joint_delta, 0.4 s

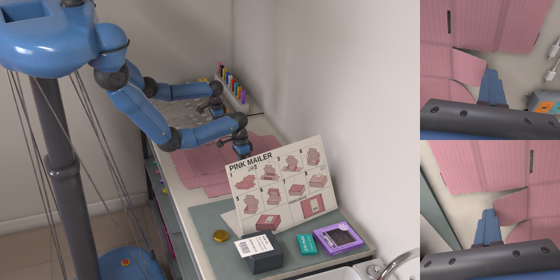R joints -6 24 69 -8 -91 14, 582 -194 54, 3 -13 -99, 15 98 -13, 0. L joints -8 34 53 -7 -83 0, 636 168 55, 7 12 -99, 15 98 13, 0. Torso joints 831. Base. Camera -221 -1601 1238, 35 76 -54, 90 -43 -2

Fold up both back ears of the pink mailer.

R535478541549504468501 L532491521554496462500
